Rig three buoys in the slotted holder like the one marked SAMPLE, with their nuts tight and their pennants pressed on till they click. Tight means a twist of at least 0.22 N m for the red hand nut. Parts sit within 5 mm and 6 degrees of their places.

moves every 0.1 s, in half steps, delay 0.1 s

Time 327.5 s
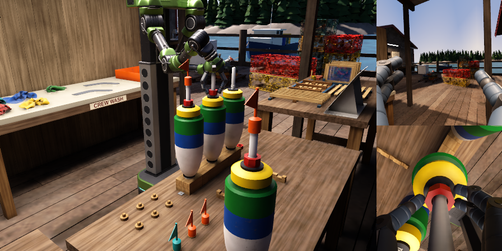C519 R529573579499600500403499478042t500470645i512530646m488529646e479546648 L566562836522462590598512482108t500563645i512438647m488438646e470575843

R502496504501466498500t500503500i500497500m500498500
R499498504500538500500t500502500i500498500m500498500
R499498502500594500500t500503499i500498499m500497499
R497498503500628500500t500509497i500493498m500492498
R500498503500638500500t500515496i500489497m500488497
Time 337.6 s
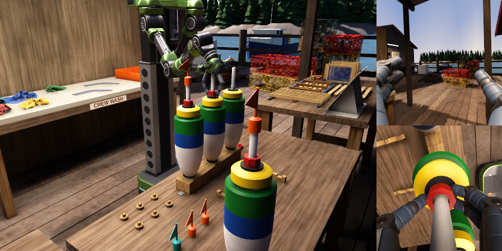C519 R529574579500600501430500571032t500475645i512525646m488525646e480559658 L566562836522462590598512482108t500563645i512438647m488438646e470575843

R500496503
Rt500507499i500494499m500494499
Rt500500499i500499500m500499500
R499496504499472502500t500499500i500501500m500502500
R499498504500426500500t500498500i500503500m500503500
R499498504500386500500t500497500i500504500m500504500
R499498502501366498500t500496500i500504500m500504500
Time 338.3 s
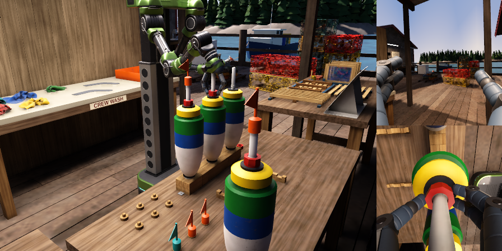C519 R529574579499600500409499541038t500473645i512528647m488527646e479556655 L566562836522462590598512482108t500563645i512438647m488438646e470575843

R499498502500360497500
R499498502500360497500
R500498503500388497500t500508501i500491500m500491500
R502496504501436498500t500502500i500498500m500498500
R500496503500504500500t500506499i500494499m500494499
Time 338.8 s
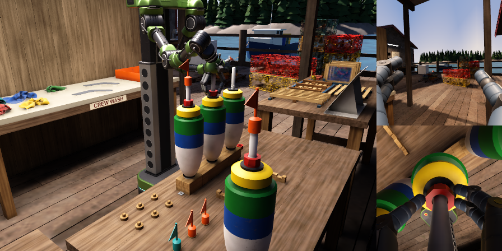C519 R529574579500600500412500452036t500474646i512526647m488526647e480543646 L566562836522462590598512482108t500563645i512438647m488438646e470575843

R500498503500570500500t500499500i500495500m500501500
R499498502500614500500
R499498504500634500500t500500501i500501500m500499500
R500498503498638499500t500507498i500499499m500493498
R500500503498640499500t500514496i500495498m500489497
